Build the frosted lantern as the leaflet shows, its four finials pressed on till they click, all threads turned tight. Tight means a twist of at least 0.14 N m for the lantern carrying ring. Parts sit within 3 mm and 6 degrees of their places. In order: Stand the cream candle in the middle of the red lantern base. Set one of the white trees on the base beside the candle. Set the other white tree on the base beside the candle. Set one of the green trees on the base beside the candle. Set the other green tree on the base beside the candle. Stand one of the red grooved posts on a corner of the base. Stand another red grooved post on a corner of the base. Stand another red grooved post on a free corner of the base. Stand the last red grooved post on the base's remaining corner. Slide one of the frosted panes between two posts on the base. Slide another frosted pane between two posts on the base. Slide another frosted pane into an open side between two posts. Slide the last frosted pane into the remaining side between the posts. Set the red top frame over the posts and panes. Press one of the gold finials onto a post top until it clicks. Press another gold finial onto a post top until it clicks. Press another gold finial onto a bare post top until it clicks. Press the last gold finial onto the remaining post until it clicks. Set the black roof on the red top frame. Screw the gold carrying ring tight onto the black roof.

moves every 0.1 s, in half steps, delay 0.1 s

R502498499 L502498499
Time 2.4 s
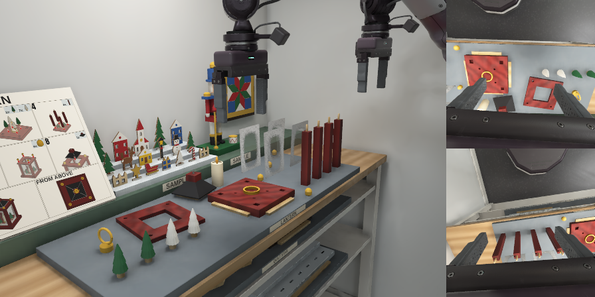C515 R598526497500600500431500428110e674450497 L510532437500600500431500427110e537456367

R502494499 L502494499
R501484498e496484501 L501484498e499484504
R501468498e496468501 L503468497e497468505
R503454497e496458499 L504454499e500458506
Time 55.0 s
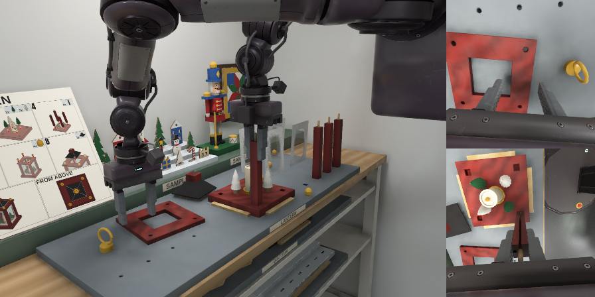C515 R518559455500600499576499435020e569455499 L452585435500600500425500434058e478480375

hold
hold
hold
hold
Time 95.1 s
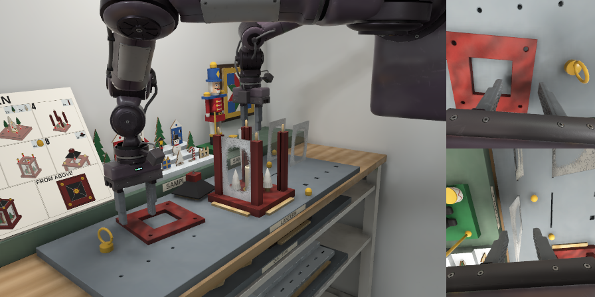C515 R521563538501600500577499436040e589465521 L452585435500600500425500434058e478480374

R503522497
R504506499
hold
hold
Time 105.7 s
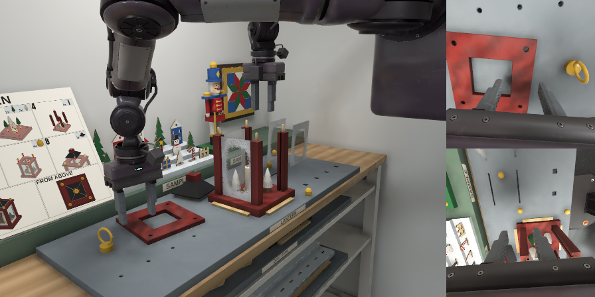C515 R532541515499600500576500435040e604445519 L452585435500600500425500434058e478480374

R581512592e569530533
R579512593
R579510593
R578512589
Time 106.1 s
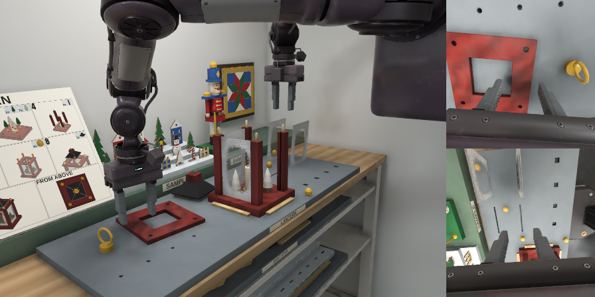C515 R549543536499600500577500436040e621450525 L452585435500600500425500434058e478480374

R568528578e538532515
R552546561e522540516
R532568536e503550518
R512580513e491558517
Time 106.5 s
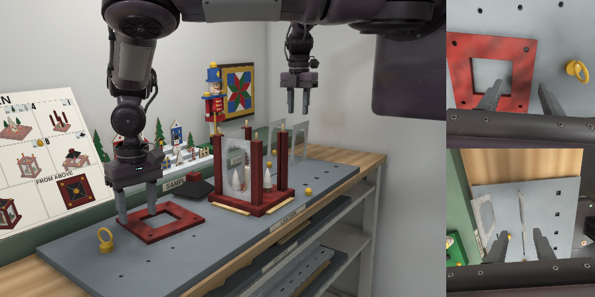C515 R561554550499600499577500436040e628459529 L453585435500600500425500434058e478480374

R504570501e488552514
R501550498e486534509
R501524496500500500500e487516504
R501506496
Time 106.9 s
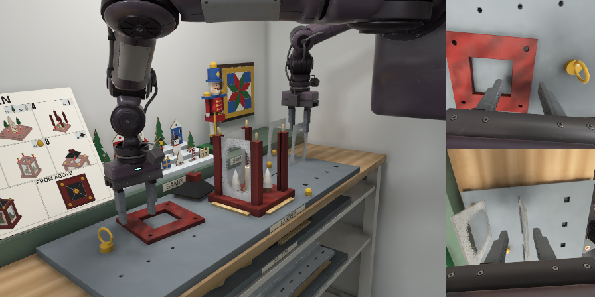C515 R561566550500600499577500436040e627467531 L452585435500600500425500434058e478480374

hold
hold
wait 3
R499498496
hold
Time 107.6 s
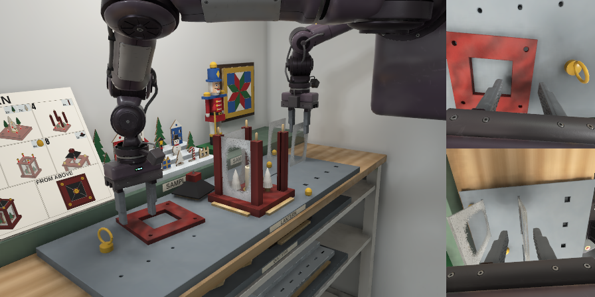C515 R561566550500600499577500436040e627467531 L452585435500600500425500434058e478480374

hold
hold
R501498498500500500460
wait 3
R502498499
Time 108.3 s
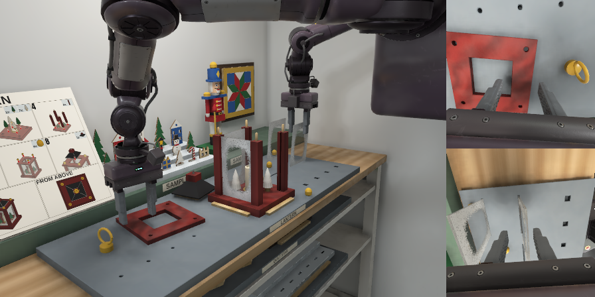C515 R561566550500600499577500436037e627467531 L452585435500600500425500434058e478480374

hold
hold
hold
R501484498
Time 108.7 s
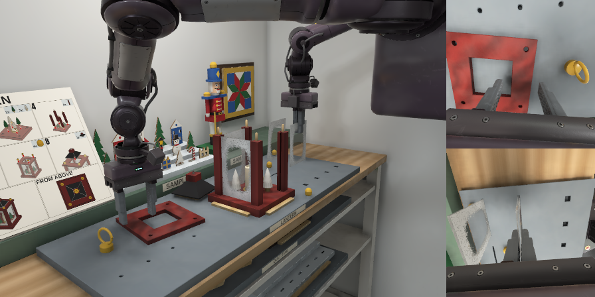C515 R561566550500600499577500436003e627467531 L452585435500600500425500434058e478480374

R501460498
R500436492
R496418480
R486412456
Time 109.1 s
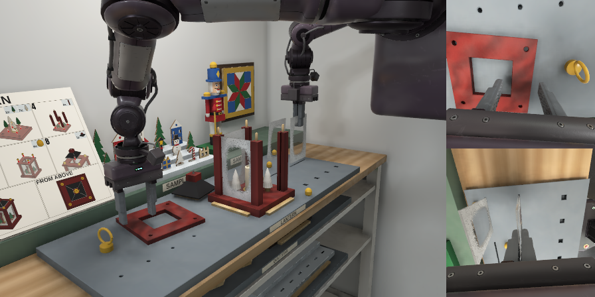C515 R560556549500600500577500436002e629462530 L452585436500600500425500434058e478480374

R473422425498500501500e488464489
R464432404e479454486
R463436399498500501500e469448482
R462436397497500503500e465442475
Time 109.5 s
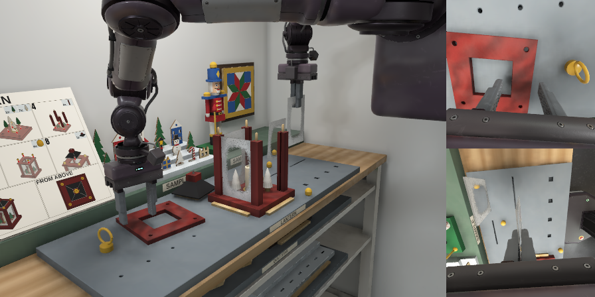C515 R554539532499600499577500436002e626453527 L452585435500600500425500434058e478480374

R463438399e465446473
R463438399e461444468
R462438397496500501500e458446465
R463438399496500501500e460444460
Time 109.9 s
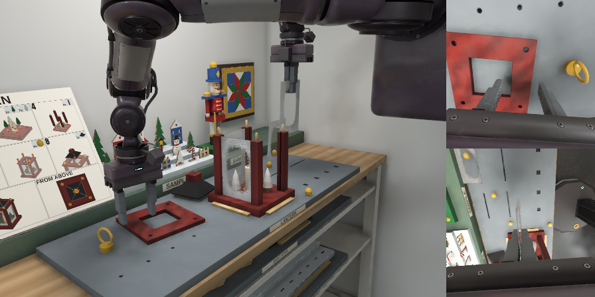C515 R545525510498600498577500436002e619440520 L452585435500600500425500434058e478480374

R463436399497500503500e458452459
R463436399e457462461
R463438399497500503500e454468460
R464442402e459460450
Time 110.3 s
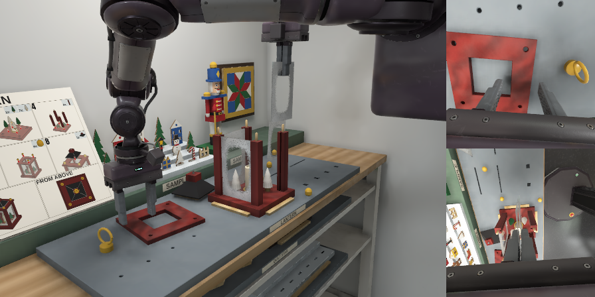C515 R537512488496600496576501436002e611431510 L452585435500600500425500434058e478480374

R465448408497500503500e461462447
R471472421e462482464
R482508443e462502485
R491534469e467514502
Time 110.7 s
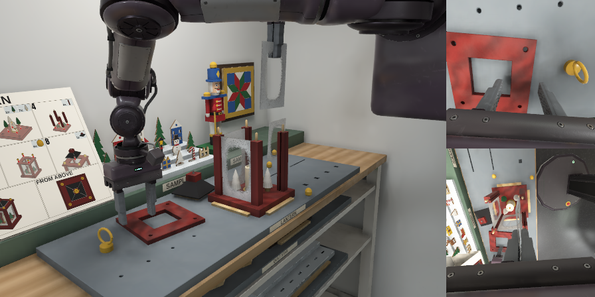C515 R530504469495600495576501435002e603426502 L452585435500600500425500434058e478480374

R499546490498500501500e476520511
R502538499e486516510
R504516501
hold
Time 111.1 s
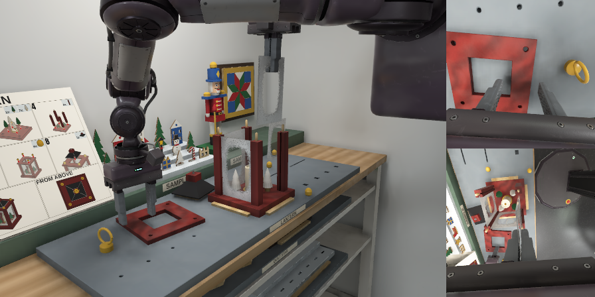C515 R528512466495600494576500435002e600428504 L452585435500600500425500434058e478480374

hold
hold
hold
hold
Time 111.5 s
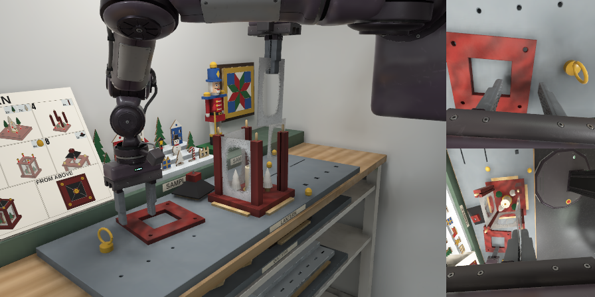C515 R528512466495600494576500435002e600428504 L452585435500600500425500434058e478480374

R505500503
R506500505
hold
hold
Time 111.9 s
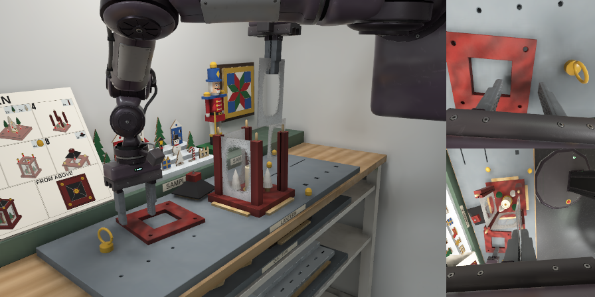C515 R529512467495600494576500435002e600428504 L452585435500600500425500434058e478480374

hold
R504510499
R504522499
R504524499
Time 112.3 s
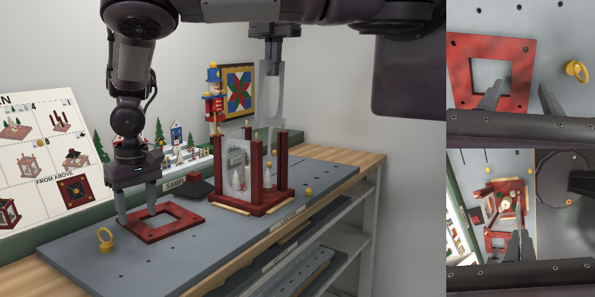C515 R529515467495600494576500436002e599429505 L452585435500600500425500434058e478480374

R504520501
R502514501
R504508501
R505504503
